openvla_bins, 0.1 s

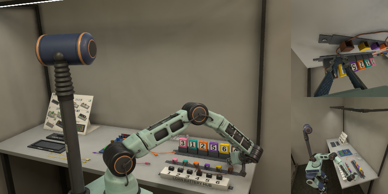R 463 346 1560, -8 33 94, -99 8 -12, 13. Base. Camera 1644, -6 -96 -26

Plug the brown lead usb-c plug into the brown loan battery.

128 130 129 129 128 128 24 128 128 128
